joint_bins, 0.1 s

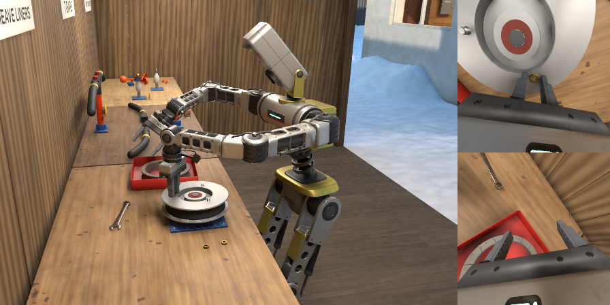R joints 95 73 -97 111 -120 51 -4, 541 -330 170, 71 5 -71, 58 -61 54, 90. L joints 85 7 -83 57 -97 93 0, 547 28 108, 0 0 -100, 77 64 0, 25. Torso joints 422. Base. Camera 1026 1362 753, -44 -84 -33, -89 46 0

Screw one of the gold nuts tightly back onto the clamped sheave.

128 128 128 128 128 128 128 209 127 128 129 128 127 128 170 58 128 128 128 128
